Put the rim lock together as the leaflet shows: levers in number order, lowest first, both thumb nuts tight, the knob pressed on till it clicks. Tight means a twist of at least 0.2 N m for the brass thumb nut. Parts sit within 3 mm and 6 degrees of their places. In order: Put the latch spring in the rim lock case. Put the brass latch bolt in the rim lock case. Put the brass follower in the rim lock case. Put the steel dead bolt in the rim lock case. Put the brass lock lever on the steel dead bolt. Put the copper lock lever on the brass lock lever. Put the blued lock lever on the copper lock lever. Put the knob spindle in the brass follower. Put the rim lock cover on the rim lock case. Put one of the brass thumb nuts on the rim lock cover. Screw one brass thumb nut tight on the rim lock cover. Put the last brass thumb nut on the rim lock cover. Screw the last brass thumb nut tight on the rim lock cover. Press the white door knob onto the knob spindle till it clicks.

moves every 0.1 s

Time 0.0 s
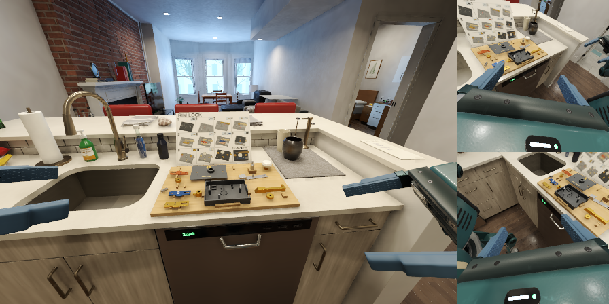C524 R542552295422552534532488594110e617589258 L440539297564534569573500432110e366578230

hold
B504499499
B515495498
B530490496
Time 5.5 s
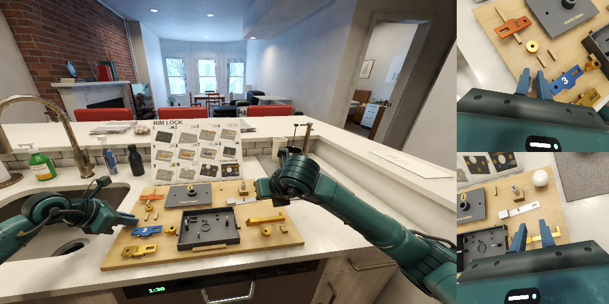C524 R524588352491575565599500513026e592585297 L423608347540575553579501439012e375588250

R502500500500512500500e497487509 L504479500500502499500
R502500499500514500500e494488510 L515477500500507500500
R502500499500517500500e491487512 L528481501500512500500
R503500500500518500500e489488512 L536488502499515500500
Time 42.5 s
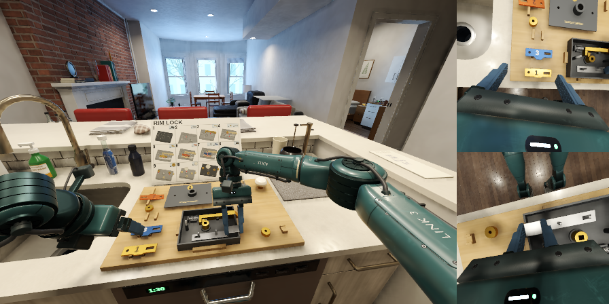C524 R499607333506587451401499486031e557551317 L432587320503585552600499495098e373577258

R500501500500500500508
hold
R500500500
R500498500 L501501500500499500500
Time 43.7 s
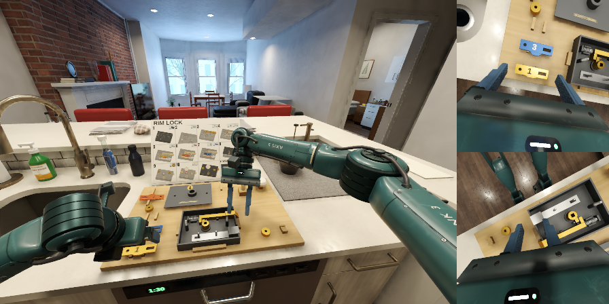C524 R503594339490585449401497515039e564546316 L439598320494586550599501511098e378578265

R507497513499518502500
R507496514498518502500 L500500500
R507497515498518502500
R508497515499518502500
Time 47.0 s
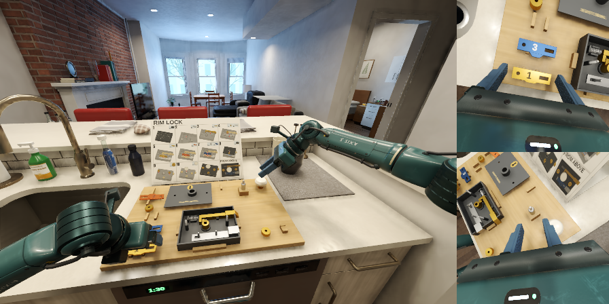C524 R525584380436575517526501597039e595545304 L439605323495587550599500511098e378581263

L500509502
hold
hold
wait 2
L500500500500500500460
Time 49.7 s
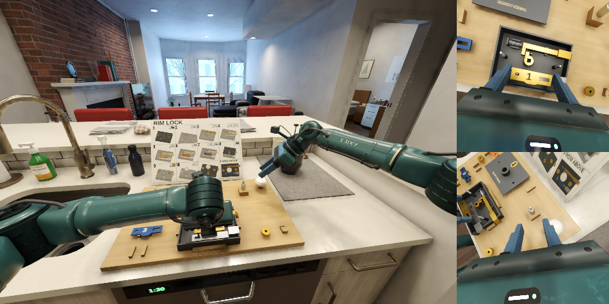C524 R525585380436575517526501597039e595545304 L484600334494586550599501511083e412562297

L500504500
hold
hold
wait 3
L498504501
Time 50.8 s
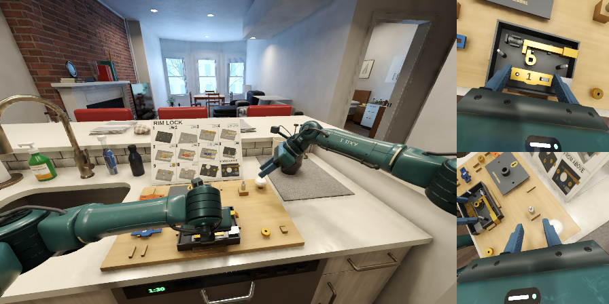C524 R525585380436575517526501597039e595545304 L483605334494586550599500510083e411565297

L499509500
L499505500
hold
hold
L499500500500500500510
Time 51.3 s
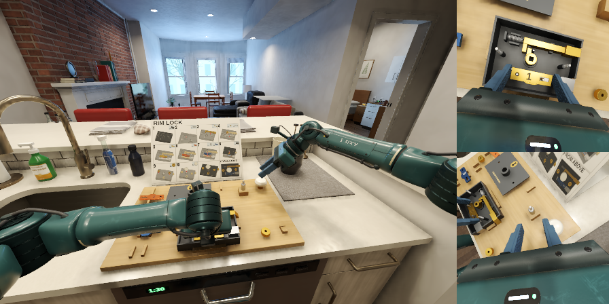C524 R525585380436575517526501597039e595545304 L483607334495586550599500510083e411566296

L499500500500500500503
L499494500
L500483500
L496475502499502501500
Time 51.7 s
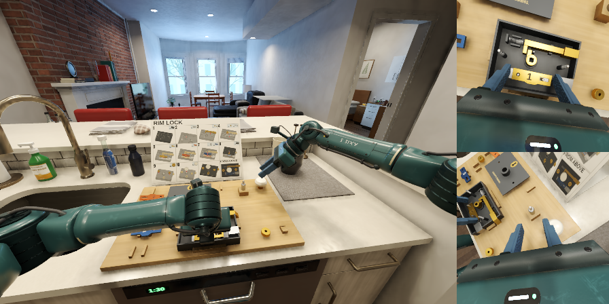C524 R525585380436575517526501597039e595545304 L483604334495586550599500510086e411564297

L489472506499507501500
L481478512498512502500
L475488515497516502500
L472495517496517502500
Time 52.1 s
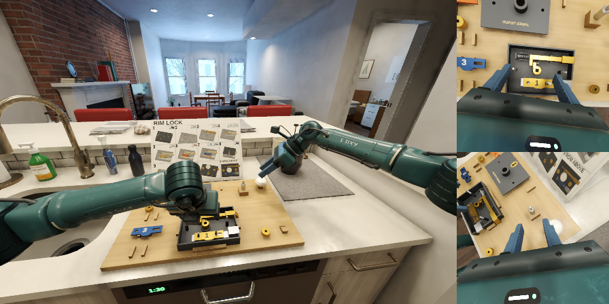C524 R525584380436575517526501597039e595545304 L475595339500588548600503494086e403559294

L470497517496518503500
L470497517497518503500
L471497517497518503500
L471498517497518503500
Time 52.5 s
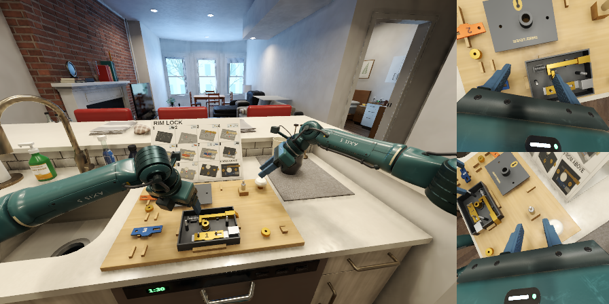C524 R525584380436575517526501597039e595545304 L462594346508591541594506467086e392557288

L471498516497518503500
L470497516497518503500
L470497516497518503500
L470498516496518503500
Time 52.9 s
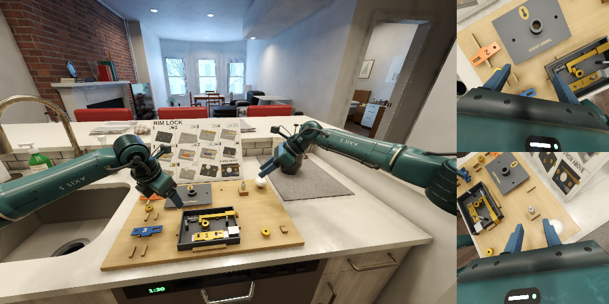C524 R525585380436575517526501597039e595545304 L451593353514593535583508445086e388556284

L470497516497518503500
L470497516497518503500
L470498516497518503500
L471498516497519503500
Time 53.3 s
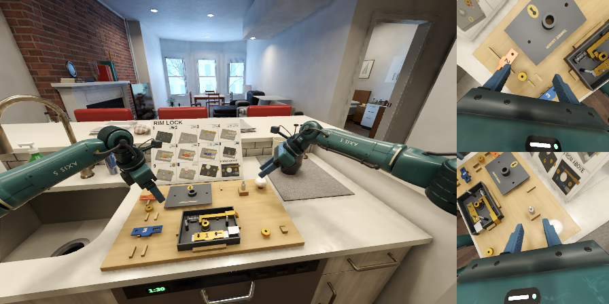C524 R525584380436575517526501597039e595545304 L436592361518595524563507422086e388554284

L470498516497519503500
L470498516497518503500
L470499516497517504500
L474504514497515504500
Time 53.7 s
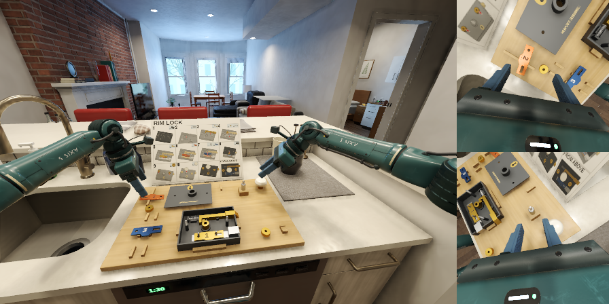C524 R525584380436575517526501597039e595545304 L423591368519597513539505408086e394551289

L480511510498512503500
L487516506499508502500
L494514503
L499510501
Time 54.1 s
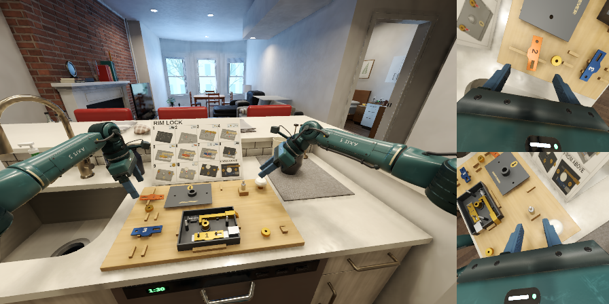C524 R525585380436575517526501597039e595545304 L417596371518598509527503404086e399552292

L500506500500500500500
L500503500
hold
hold
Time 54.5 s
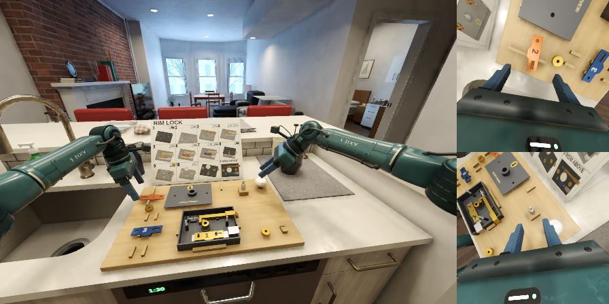C524 R525584380436575517526501597039e595545304 L417598371518598508527503404086e399553292

hold
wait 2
L500500501500500500460
L500500500500500500460
L500500500500500500460
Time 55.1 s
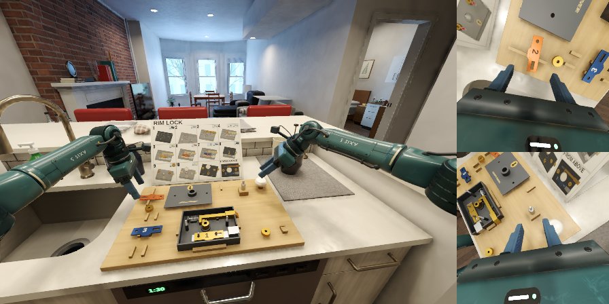C524 R525585380436575517526501597039e595545304 L417598371518598509527503404070e399553292

L500500500500500500463
hold
L500500500
hold
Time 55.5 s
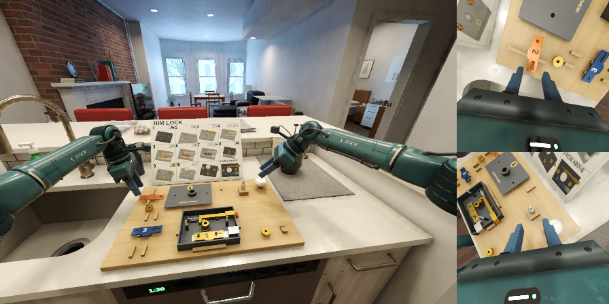C524 R525585380436575517526501597039e595545304 L417598371518598509527503404038e399553292

hold
L501504501
L504510502
L506515503499500501500
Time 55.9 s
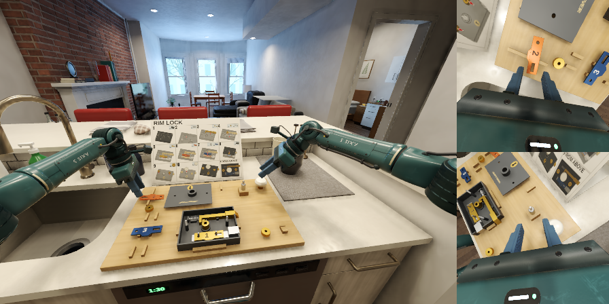C524 R525584380436575517526501597039e595545304 L418601372518598508527503404038e399553292

L506516503
L505515503
L503512502
L501508500500499500500
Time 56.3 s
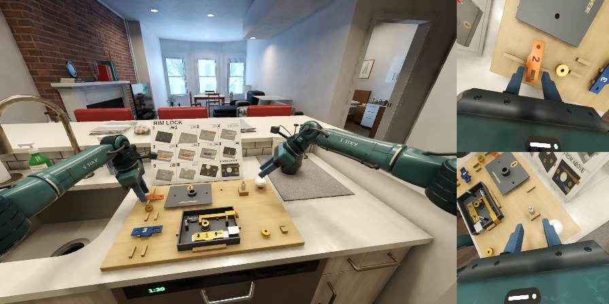C524 R525585380436575517526501597039e595545304 L420606373517598508527503404038e402556294

hold
L500500500
hold
hold
L500500500500500500462
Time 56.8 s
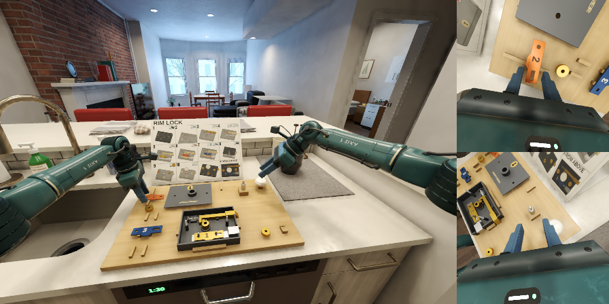C524 R525585380436575517526501597039e595545304 L420607373517598508528503404038e402556294

hold
hold
hold
hold
hold
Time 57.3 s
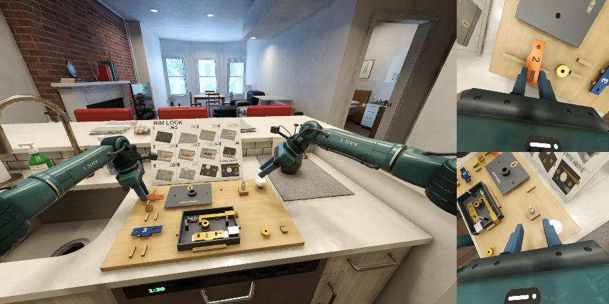C524 R525585380436575517526501597039e595545304 L420607373517598508528503404023e402556294

L501494500
L502482499500498500500
L505476497500494500500
L510480495500488499500
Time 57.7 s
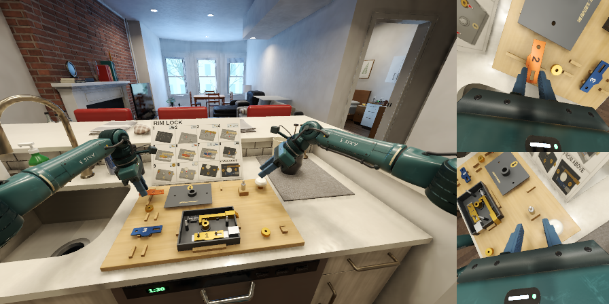C524 R525584380436575517526501597039e595545304 L422600372517598509534503406023e401554293

L514487494501483499500
L515493493501482499500
L516497492500482498500
L516499492500481498500
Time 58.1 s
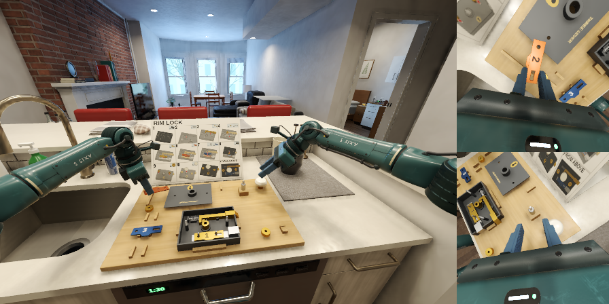C524 R525584380436575517526501597039e595545304 L428597369515598515559503419023e396554290

L516499493501481499500
L515499493501481499500
L515499492500481498500
L515499492500481498500
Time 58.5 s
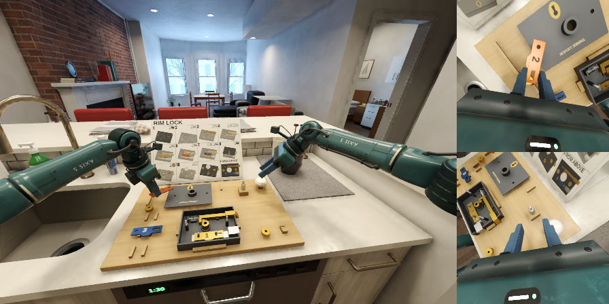C524 R525585380436575517526501597039e595545304 L435597365512597520579503439023e393555288

L516499493500482499500
L516499493501482499500
L516499492501481499500
L514499492501481499500
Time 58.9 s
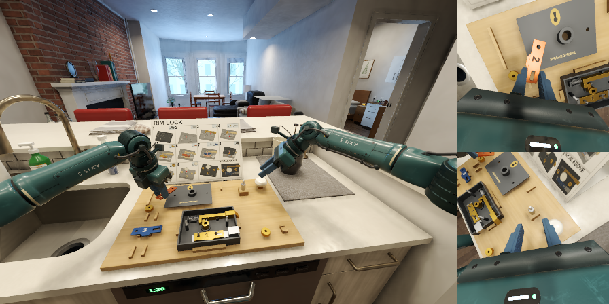C524 R525585380436575517526501597039e595545304 L442596362507597524593502464023e393555288

L515499492501481500500
L515499492501481500500
L515499492501481499500
L515498492501481499500
